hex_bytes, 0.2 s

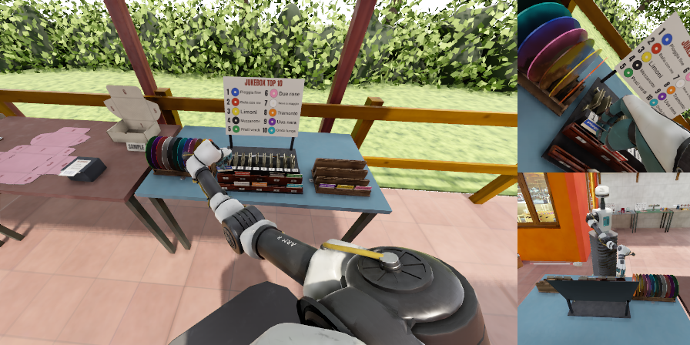R -159 566 609, 14 99 10, 1 -10 99, 0, tips 15 40 124, 24 53 125, 7 52 125, -10 42 56, -22 41 51. Base. Head -32 43. Camera 680, 1 70 71, 100 -2 0

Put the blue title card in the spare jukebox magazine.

80B7F1880800800800FF2800800800800800800800800800800800800800800800800800800800800
